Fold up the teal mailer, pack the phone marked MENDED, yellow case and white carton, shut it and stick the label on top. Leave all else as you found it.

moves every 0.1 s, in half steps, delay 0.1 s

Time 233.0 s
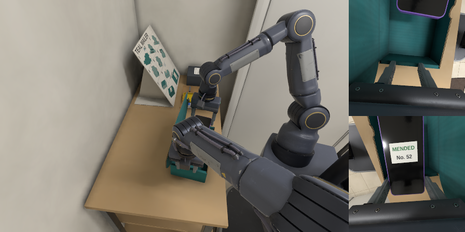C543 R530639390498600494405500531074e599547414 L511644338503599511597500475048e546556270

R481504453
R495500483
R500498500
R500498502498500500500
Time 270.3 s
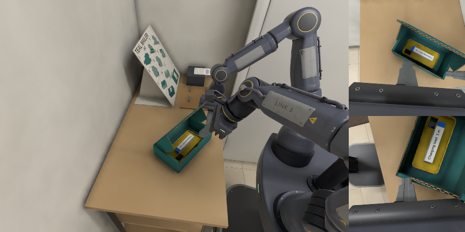C543 R538645392488594467404498528000e610547422 L523612353455588513529501596000e575540274

L484444513481524453508e432522541
L487468519484544468514
L490488522487560484500
L494496523491568494516
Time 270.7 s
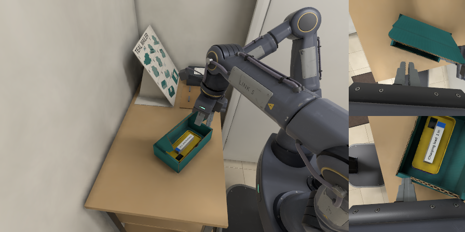C543 R538645392488593466404498528000e610547422 L519602358486599506555502583011e560545283

L494502523491572496500
L494504523491574496508
L494504525493572495500
L494502525493572497507
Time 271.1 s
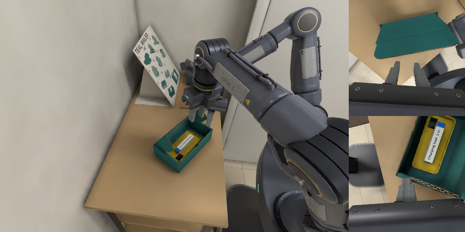C543 R538645392488593466404498528000e610547422 L518602362493600506588503548030e555547287

L494502523493572497500
L494502523491572498508
L494502521491572498500e466528535
L494502521493568495500
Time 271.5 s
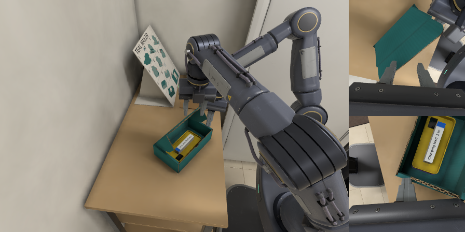C543 R538645392488593466404498528000e610547422 L516603369499600502599502488045e546554295

L496502511495540497500
L500500502498514500500
hold
hold
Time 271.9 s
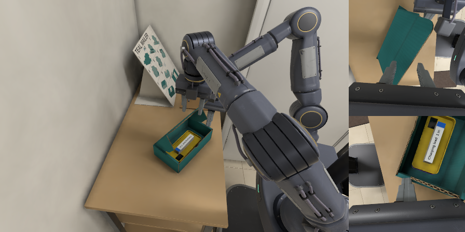C543 R538645392488593466404498528000e610547422 L516603370500600500596500471045e544556298

hold
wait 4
R506500501502498498510 L502476498502500500497
R508488509500502500528 L504454497502500502495
R502482512498512502500 L513456496502500512500
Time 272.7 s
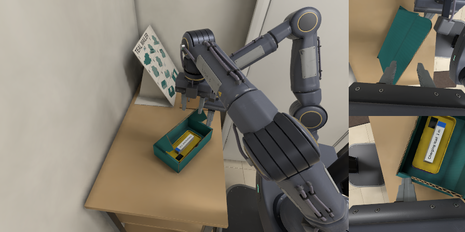C543 R538644393488593466404498529000e611547422 L516598370500600501596500471045e545555298

R494482513498524500540 L525474491504500522500
R486488513498534498540 L536492487506500531497
R480494512498538500540 L544504486507500537493
R478498514498540500540 L548508487508500543500
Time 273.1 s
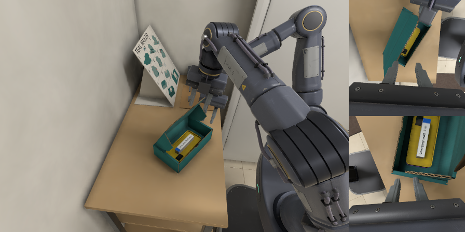C543 R536641396480593468413499550042e614545421 L523596368478597504593523472033e555547290

R482500511498536500533 L548508487508500541497
R485508505500526500500 L548506487508500541500
R489516496500514500500 L546506485509498539500
R493522495 L529504491506498523500
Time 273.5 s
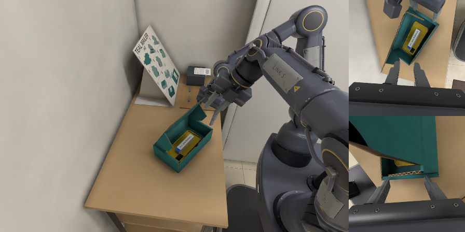C543 R532643397475593472425499566075e612545420 L533597365449585510582552475030e567541282

R498524498500500500500
R500516500500494500500
R502514500502488500500
R502514500502482500500
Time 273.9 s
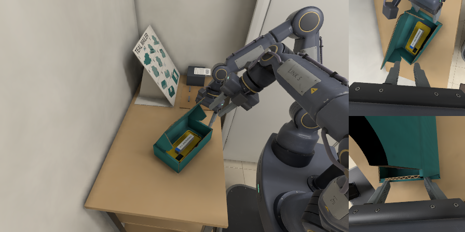C543 R531645397475592471423499563074e610546421 L534598365446584510580555475030e568541281

R502514498502478498500
R501514496499474496500
R501514496499474496500
R505512495499474496500
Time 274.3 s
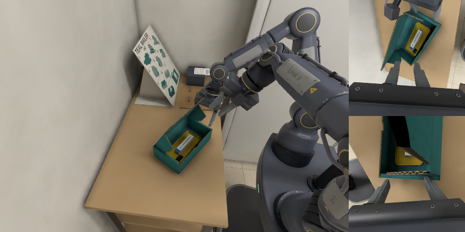C543 R531645398478592468414497550075e609548423 L534598365446584510580555475030e568541281

R505512493499476494500
R505512493499478494500
R504512491499480494500
R505512493499482494500
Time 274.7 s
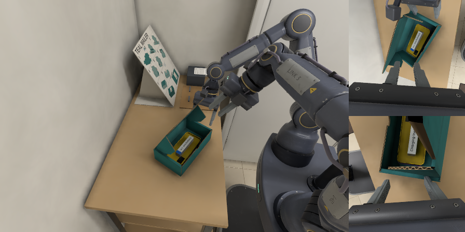C543 R531645398483592466407497537075e607549424 L534598365446584510580554475030e568541281

R507512495499484494500
R505514493
hold
R506516491499494494500
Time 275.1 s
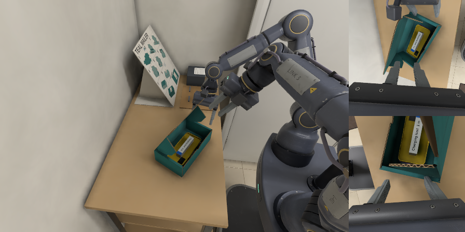C543 R531645398485592465405496532075e606550425 L534598365446584510580555475030e568541281

hold
hold
R503500495499498496500 L476494500494512501503
R502486500500504498500 L454490502486524501500
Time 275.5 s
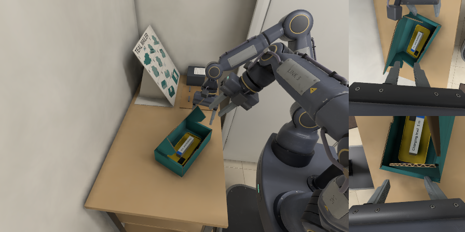C543 R531645398484592465405496531075e607550425 L532597365446584510579554472030e567541281

R499480496498516498500 L443488502484526501500
R498482490497528496500 L450490503486524501500
R497490486499536496500 L456496504484518503500e470512514
R497496486499536496500 L464506505483510505497
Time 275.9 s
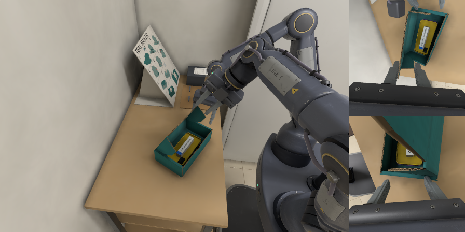C543 R530642397481592467411498545075e609548423 L522596366448585510573550454033e564543282

R498506490499524496500 L475516507483500507500
R501516494500512498500 L485518509483492509500
R501522496 L493512505
R502520500 L500504502497498505500
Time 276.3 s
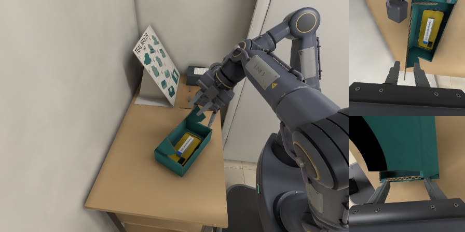C543 R530644395477593470419500559075e609547421 L516599368444583499571547448030e558545290

R502518500
L502500498500500500500
L500500498
hold
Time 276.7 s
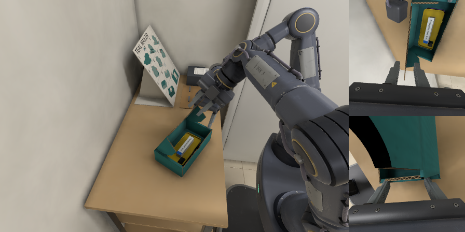C543 R530644395477592468419500559075e608547422 L517599368443582499571548448030e558545291

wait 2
L491518506500500498500
L484536513500500498478
L481544516500500498500
L482542515498500498500
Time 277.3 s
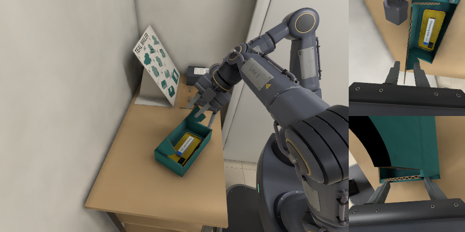C543 R530644395477592468419500559075e608547422 L515603369444583499571547448030e556547293

L484536511
L489526508502500500500
L493512505508500509500
L495502505516500521500
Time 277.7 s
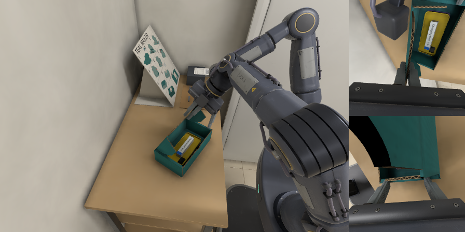C543 R530644395477592468419500559075e608547422 L511611372445583498572546448006e552549296

L495496505522500531500
L493494505525500534497
L489494506527500538500e512492490
L487496508530500541497
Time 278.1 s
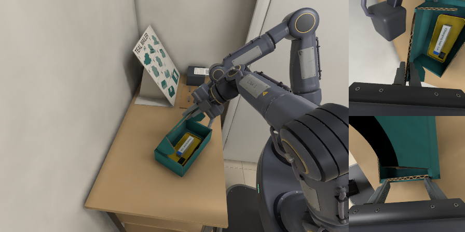C543 R530644395477592468419500559075e608547422 L510611373429570509561566456007e556547294

L485498509533500545507
L485496509533500549500
L487498508525500538500
L492500503513500518500
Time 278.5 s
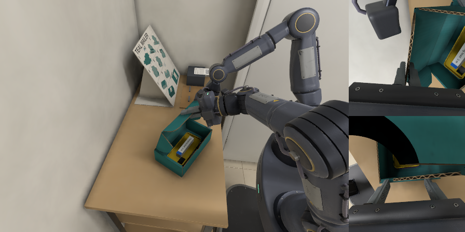C543 R530644395477592469419500559075e608547422 L507611375410537523532592476007e556547297

hold
hold
R500500500500500500500 L500500500500500500500
hold
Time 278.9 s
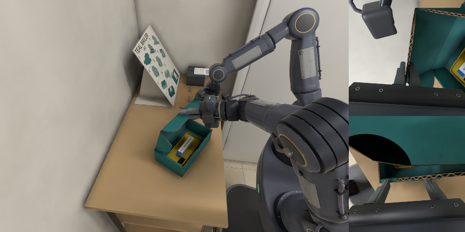C543 R530644395477592468419500559075e608547422 L506611376409533524529594480006e556547297

R500500498
L502496498
hold
hold
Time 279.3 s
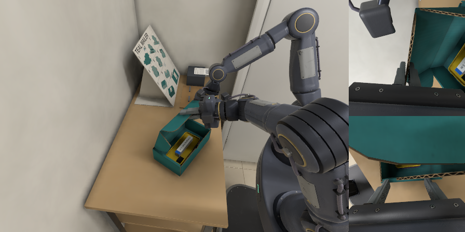C543 R529644395477592468419500559075e608547422 L506611376409534524529593479006e556547297

L496496501511498518500
L491498506523498535500
L488500510528498542500
L488500510532500543500
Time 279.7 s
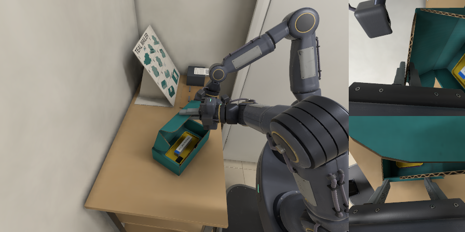C543 R530644395477592469419500559075e608547421 L505611376406521526518597487007e554549301

L488502510532500543500
L487502508530500539500e473550576
L489502508525500534500e491540571
L493500505517500525500e505526558
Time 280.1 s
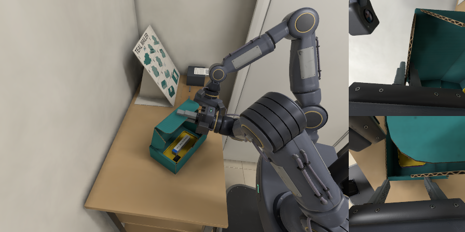C543 R529644395477592469419500559075e608547421 L502613378404487527489599508007e547558316

L498500502509500515500e506514533
L502498498503498504525
L505496495492498489500e524474489
L509494492481498475500
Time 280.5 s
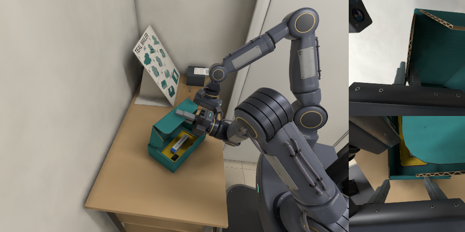C543 R530644395477592469419500559075e608547421 L501613379407475526479596516006e548561323

L519492484473498464500e543438437
L530490474470500459525
L543486466467500455500
L548482463467500455500
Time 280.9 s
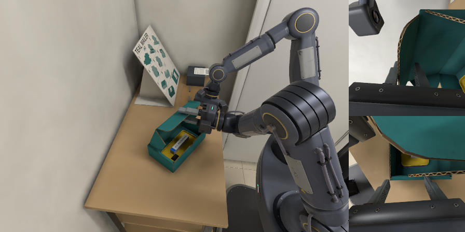C543 R530644395477592468419500559075e608547422 L506611375404508526507600494034e561546306

L550472464470500457500
L547466467470502457506
L536468477475514450500
L522476488482528444504
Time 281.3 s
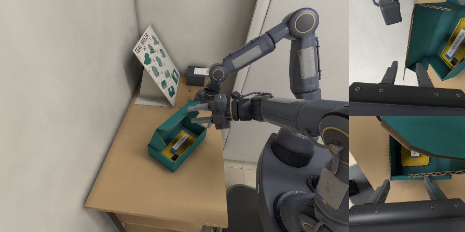C543 R530644395477592468419500559075e608547422 L516605369413545522538588472040e572539285

L513474496484530444500
L506474501482524444504
L496476513477516441500
L486482523473508440500
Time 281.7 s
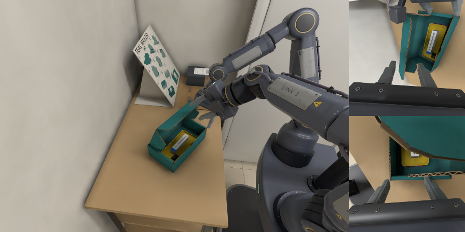C543 R530644395477592469419500559075e608547422 L518600368440575529560566455048e574539277

L478494526471504442500
L476504525470502447500
L472514523471500450500
L471520521476500458497
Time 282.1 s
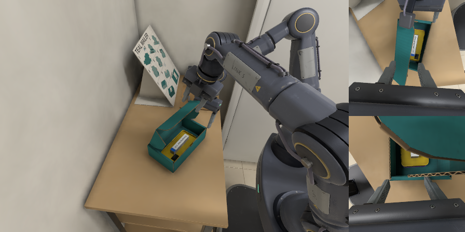C543 R529644395477592469419500559075e608547421 L513599374484598509579518442048e553550301

L482514511485500476500
hold
L502498498500498500500
L501498496
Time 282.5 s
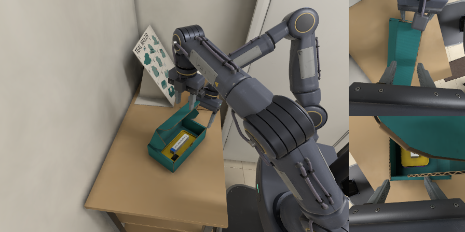C543 R529644395477592468419500559075e608547421 L509601377500600500581500441045e548555309

hold
hold
hold
R498492502 L496504503501502504500
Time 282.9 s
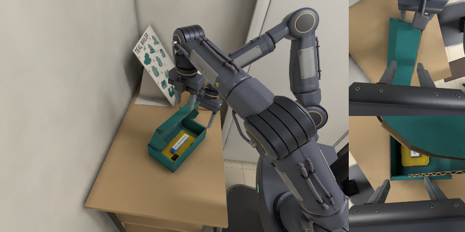C543 R530644395477592468419500559075e608547421 L509601376500600500581501442045e548555309

R495486507500502500500 L491508506503506506497
R488488512502506500500 L489510506505506505500
R480494514502508498500 L489510506505506505500
R481502509502506498500 L491512506503506504500
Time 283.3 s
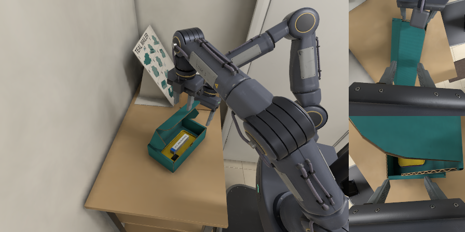C543 R527642398477592470421500562075e607548421 L507603378496600503579505438045e547555308

R487512506502504500500 L492514503503504504500
R494518501 L496516501
R500520498 L500516498503502504500
R504518499 L509518492505502507500
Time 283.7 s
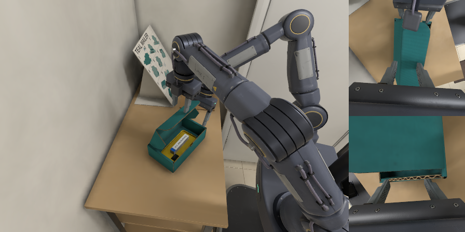C543 R525645398476592471422500563075e605549422 L506607379494600505577508437042e547556307

L516518487510500512500
L519520482515500516503
L519518482515500518504
L519518484513500516500
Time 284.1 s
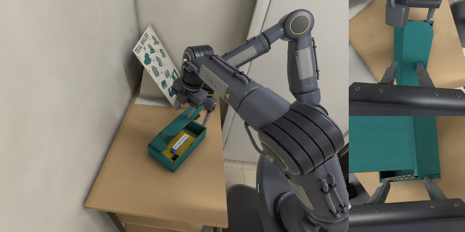C543 R525645398476592470422500563075e605549422 L509612375482597514575523438042e552550296

L518522487513500516506
R504518499504502497500 L516524487513500516500
L516524487513500514503
L512528490511500514500
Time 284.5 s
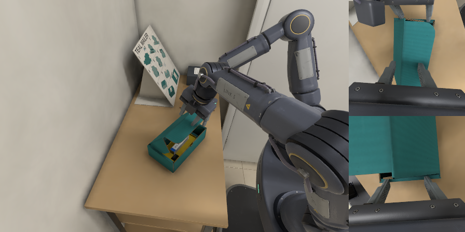C543 R525645398476592470423500563075e605549422 L513617373471593524572537441051e558546288

L507530495508500513500
L500532500508500509500
L495532505505500507497e490504500
L491532508505500505500e485506507
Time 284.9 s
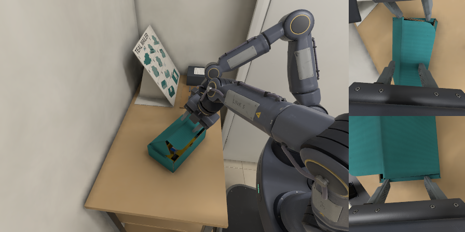C543 R525645398476592470423500563075e605549422 L513624372465589528569545443051e558545286

L488532510505500507500e490506510
L489534508510500512500e500500510
L493530505513500516500
L496518503510500512494
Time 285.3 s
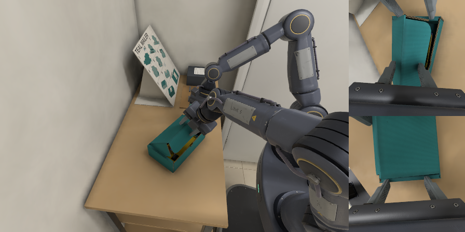C543 R525645398476592470423500563075e605549422 L512630374458584534565554447048e558545288

hold
hold
hold
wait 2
L500512498508498513500
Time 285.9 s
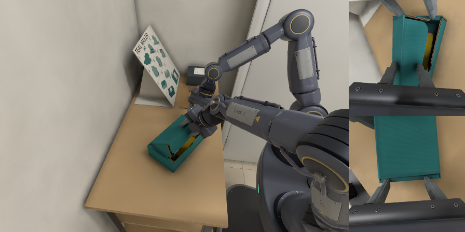C543 R525645398476592470423500563075e605549422 L512631374456583536564557448043e559545288

L503522493516498523500
L509526492518500521500
L507524493515500518500
L509520494
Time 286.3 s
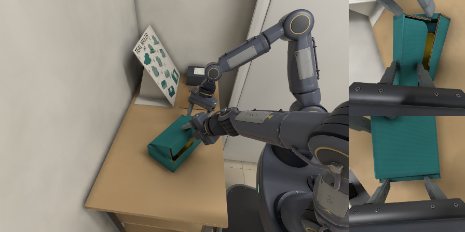C543 R525645398476592470423500563075e605549422 L513636372445570545554571456043e564542291

L511516492498500498504
L510510490490500488500e502500498
L508504490485500482500e494504489
L509502492482500479500e481510483
